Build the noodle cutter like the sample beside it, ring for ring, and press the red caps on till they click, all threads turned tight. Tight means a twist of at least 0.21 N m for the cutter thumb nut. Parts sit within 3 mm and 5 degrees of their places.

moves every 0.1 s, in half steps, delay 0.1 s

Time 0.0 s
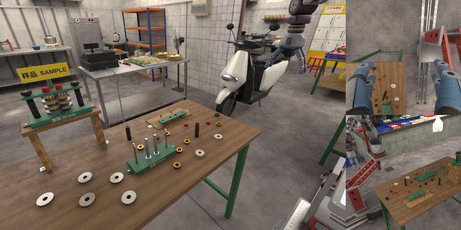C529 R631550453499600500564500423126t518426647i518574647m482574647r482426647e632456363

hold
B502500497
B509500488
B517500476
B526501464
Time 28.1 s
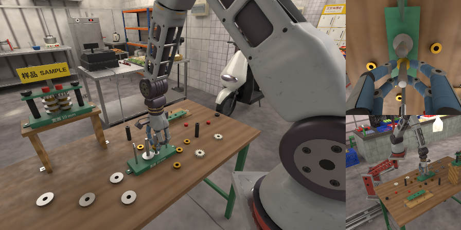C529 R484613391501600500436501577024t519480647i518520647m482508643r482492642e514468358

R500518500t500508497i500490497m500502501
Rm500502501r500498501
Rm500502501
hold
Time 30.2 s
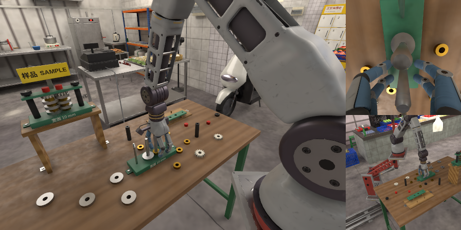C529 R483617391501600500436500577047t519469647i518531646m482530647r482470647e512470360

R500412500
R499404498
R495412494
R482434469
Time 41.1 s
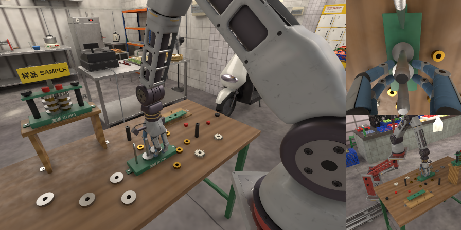C529 R480616388501600500436500577037t519473646i518526646m482528646r482472646e510470357

R500450500r500499500
R500424500
R503408500t500499500
R505410504
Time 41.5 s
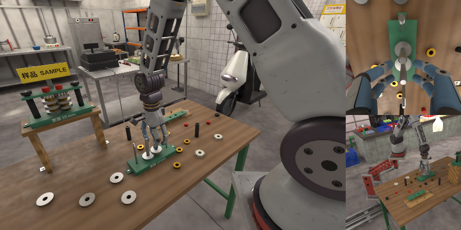C529 R480603388500600501436500577041t518472647i518529647m482528646r482471646e515463352

R523424515499498498500
R547446530499496498500
R568474542500490500500
R583500548500484500500
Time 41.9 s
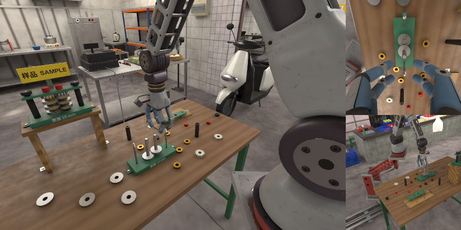C529 R487588393501600500434500575042t518471646i518529647m482528646r482471646e525454346

R583526548500482500500
R576550546500482500500
R563572538499482498500
R551586529500482497500
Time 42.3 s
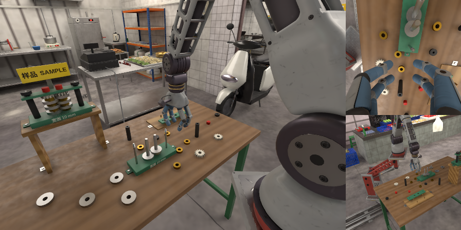C529 R504596403500600500424500565042t518471646i518529647m482528646r482471646e533456354

R534588520502486499500
R524582512500490500500
R513562508
R505540504
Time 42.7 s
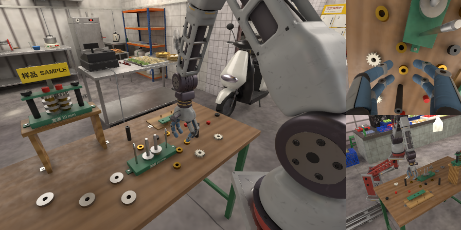C529 R511614407501600499418501558042t518471646i518529647m482528646r482471646e531466368

R501520502503500500500
R501508502
hold
R500500500
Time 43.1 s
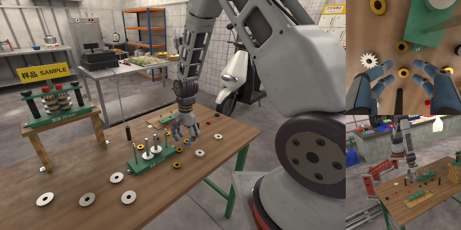C529 R512618407501600500418500558042t518471646i518529647m482528646r482471646e530470372

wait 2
R500516500
R500532503
R500532503
R500520500
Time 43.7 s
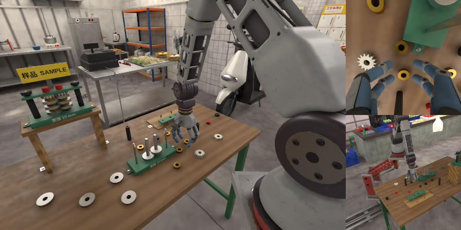C529 R512622407501600500418500558042t518471646i518529647m482528646r482471646e529472374

R500510500
hold
hold
Rt500503500i500497500m500497500r500503500
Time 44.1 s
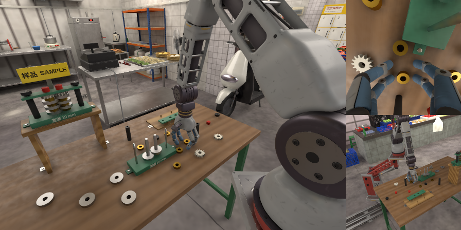C529 R512624408500600501418500558042t518471646i518528646m482528646r482471646e528474375

Rt500507500i500494500m500494500r500506500
Rt500510500i500490500m500491500r500509500
Rt500502500i500497500m500498500r500503500
Rt500507498i500490497m500490497r500511497
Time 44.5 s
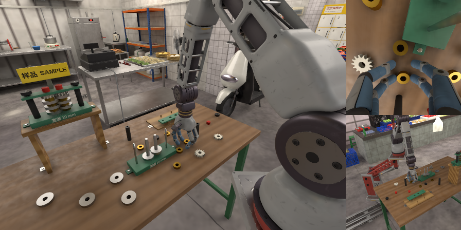C529 R512624408500600501418500558031t518477646i518524646m482523646r482476646e528474375

Rt500512496i500483494m500483494r500518494
R500496500t500513495i500482493m500481493r500519493
R500482500t500508497i500489496
R499458498t500502499i500496499
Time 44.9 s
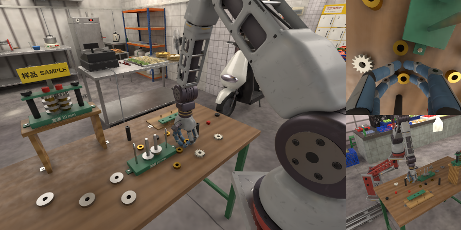C529 R512624408501600500418500558000t518490642i518506640m482520645r482480645e528474375

R495436496500502500500
R495452496
R497482500
hold
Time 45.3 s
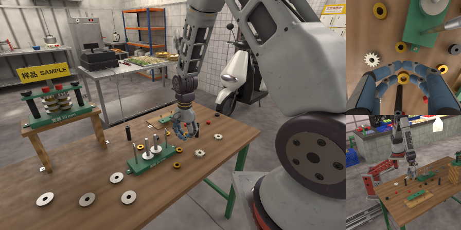C529 R511614407501600500419500558000t518490642i518505640m482520645r482480645e530467369

hold
hold
R500486500
R499470498
R495444496500502500500
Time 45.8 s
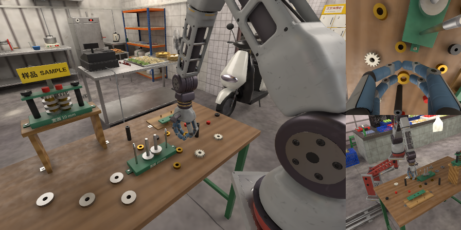C529 R511613407501600500419500558000t518490642i518505640m482520645r482480645e531466368

R488422494500506500500
R475412483500510500500
R461418474500512500500
R443438463500514500500
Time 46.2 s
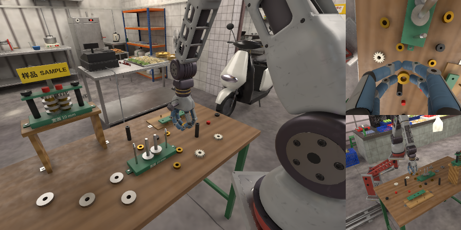C529 R508598405500600501421500562000t518490642i518505640m482520645r482480645e534457358

R427460452500514500500
R418482446500514500500
R415496446500514500500
R414508444498514501500
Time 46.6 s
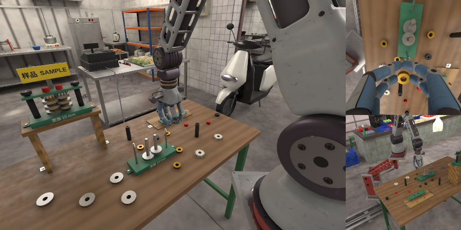C529 R494588395501600501428500570000t518490642i518505640m482520645r482480645e530453347

R417512444498514501500
R426514450498510501500
R436514457
R456510470500502500500
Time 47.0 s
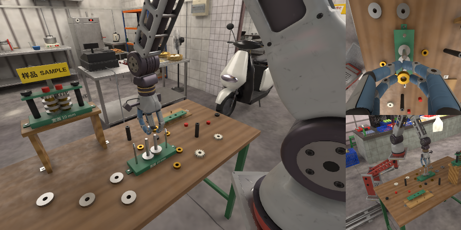C529 R476590383501600500435500576000t518490642i518505640m482520645r482480645e520455343

R474506482
R488502494
R494500499
R499500498
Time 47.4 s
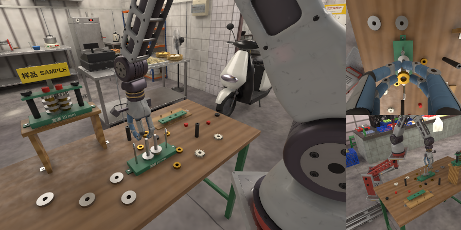C529 R469592379501600500436501577000t518490642i518505640m482520645r482480645e516457341

hold
R500500500
hold
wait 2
R500508500
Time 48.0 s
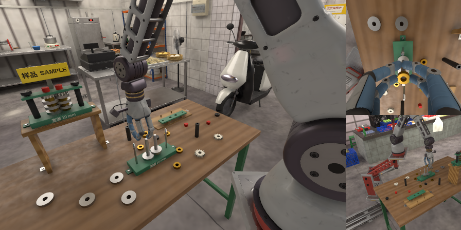C529 R469592379501600500436500577000t518490642i518505640m482520645r482480645e516457341

R499516498
R499518498
R499516498
R500520500
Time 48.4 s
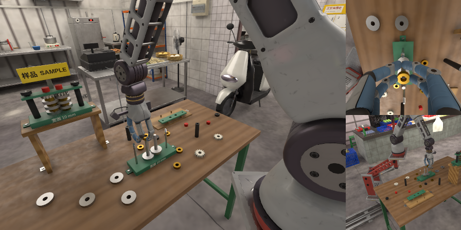C529 R469595379501600500436500577000t518490642i518505640m482520645r482480645e514458342

R500528500
R500546500
R500566500
R497576500
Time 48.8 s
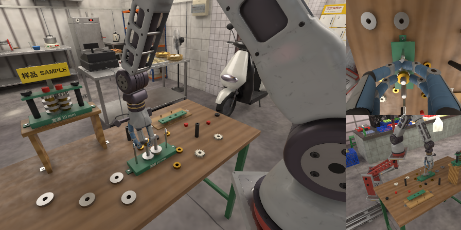C529 R469603379501600500436501577000t518490642i518505640m482520645r482480646e511461345

R499570498
R499546498
R499522498
hold
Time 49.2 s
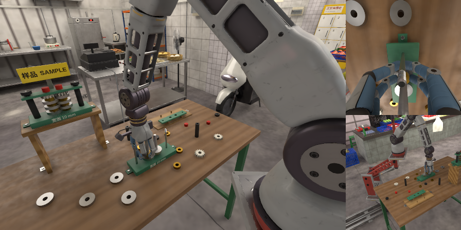C529 R469615379501600500436501577000t518490642i518505640m482520645r482480645e504470350

hold
hold
hold
Rt500499501i500502501m500485495r500515495
